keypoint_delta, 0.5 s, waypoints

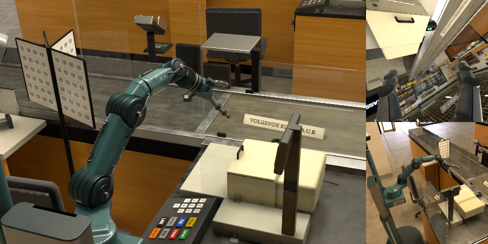R 97 788 1570, 72 63 29, -2 -41 91, 106, tips 0 -63 122, 10 62 123, -10 62 123. Camera 2042, -3 48 88, 100 6 0

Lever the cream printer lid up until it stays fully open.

R458649585551440497481519507t500500500i500500500m500500500
